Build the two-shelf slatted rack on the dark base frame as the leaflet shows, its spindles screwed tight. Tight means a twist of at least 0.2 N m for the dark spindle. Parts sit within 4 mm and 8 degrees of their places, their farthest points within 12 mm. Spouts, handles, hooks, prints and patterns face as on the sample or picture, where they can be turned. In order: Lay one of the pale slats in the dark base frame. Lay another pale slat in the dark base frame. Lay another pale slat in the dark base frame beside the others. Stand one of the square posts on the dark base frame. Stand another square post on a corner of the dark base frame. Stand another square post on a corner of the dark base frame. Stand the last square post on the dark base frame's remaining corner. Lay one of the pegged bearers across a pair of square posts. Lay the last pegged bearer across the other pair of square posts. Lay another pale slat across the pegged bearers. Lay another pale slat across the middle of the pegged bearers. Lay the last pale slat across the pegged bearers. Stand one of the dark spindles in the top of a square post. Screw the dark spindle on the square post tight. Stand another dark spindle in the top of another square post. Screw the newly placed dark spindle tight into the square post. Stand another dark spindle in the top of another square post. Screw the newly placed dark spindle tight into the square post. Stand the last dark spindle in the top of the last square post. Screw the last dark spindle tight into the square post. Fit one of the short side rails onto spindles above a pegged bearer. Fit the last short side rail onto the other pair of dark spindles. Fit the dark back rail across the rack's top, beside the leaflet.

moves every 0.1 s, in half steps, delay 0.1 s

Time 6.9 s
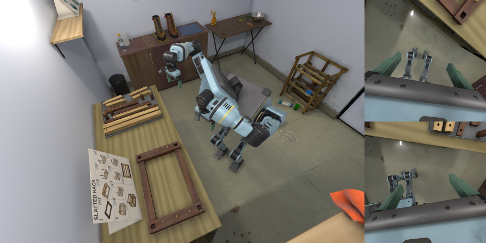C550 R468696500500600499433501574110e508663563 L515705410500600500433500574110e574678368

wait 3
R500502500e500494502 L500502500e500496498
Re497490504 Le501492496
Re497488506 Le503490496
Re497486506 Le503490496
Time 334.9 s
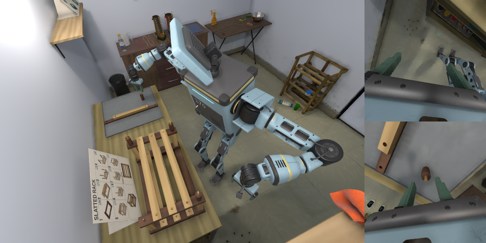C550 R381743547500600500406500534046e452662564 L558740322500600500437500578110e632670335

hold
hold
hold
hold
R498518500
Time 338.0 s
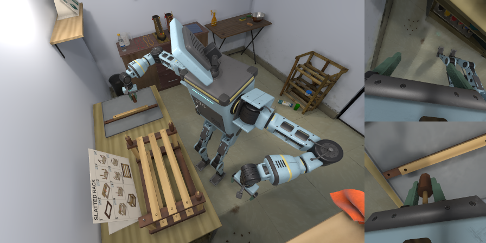C550 R375736511500600500405500469029e439665555 L558740322500600500437500578110e632670335

R483446382500440500500
R481444381500440500500
R482446384500440500500
R483446382500440500500e445488416
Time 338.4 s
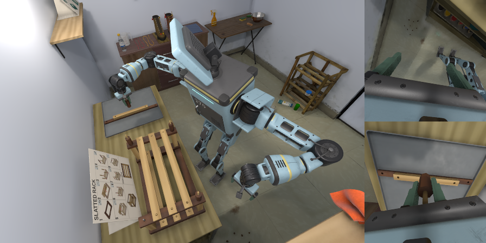C550 R371723482500600500432500426029e424666538 L558740322500600500437500578110e632670335

R483446382500440500500
R481444381500440502500
R483446382500440502500
R482446384502442500500
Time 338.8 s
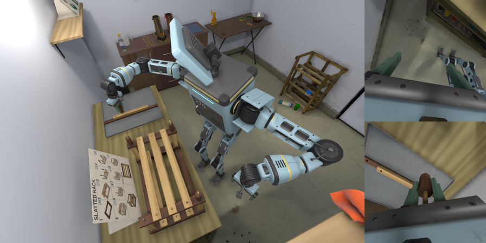C550 R367713459500600500466500406029e415664523 L558740322500600500437500578110e632670335

R483444382500440500500
R483446382500440500500
R483450390500444502500e495466382
R485456402500450502500
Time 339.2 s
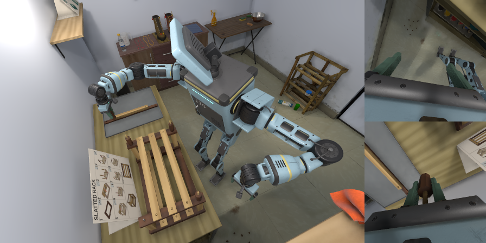C550 R363701434500600500511500401029e410659498 L557740322500600500437500578110e632670335

R489464427500462502500
R494478450500474500500
R496488475500486500500
hold
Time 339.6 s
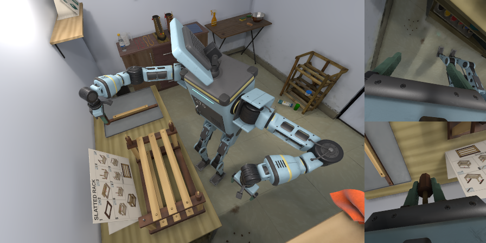C550 R361694419500600500536500407029e411654478 L558740322500600500437500578110e632669335

R498500502
hold
R500500500
hold
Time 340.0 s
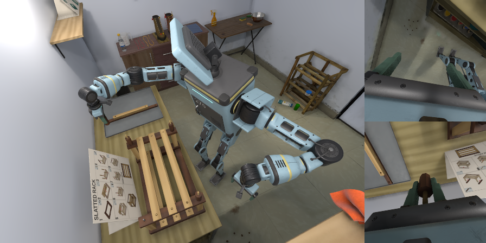C550 R361694419500600500536500407029e411653476 L558740322500600500437500578110e632670335

hold
B500500503
B501502511
B503504523
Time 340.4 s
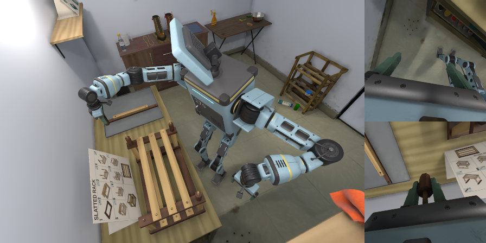C550 R361694418500600500537500407029e411653476 L558740322500600500436500577110e633670336

B505507535
B507509546
B508511555
B508512563
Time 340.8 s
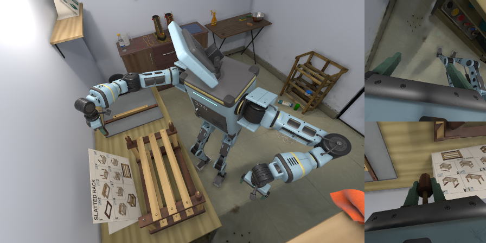C550 R367694389500600500549500413029e409653453 L576740321500600500426500568110e648670345

B509513569
B509514574
B510515577
B510515578
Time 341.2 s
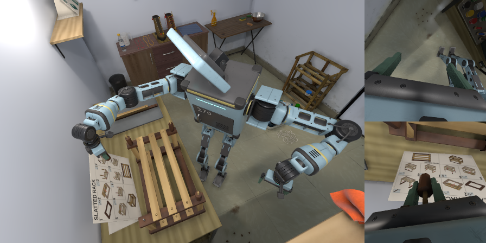C550 R382694351500600500565500424029e410653426 L600740324500600500415500553110e664670359

B510515576
B509514573
B509513568
B508512560
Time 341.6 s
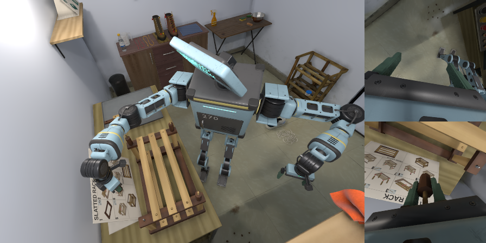C550 R409694311500600500580500441029e420653390 L627740334500600500405500532110e682670382

B507510552
B505508542
B504506531
B503504520
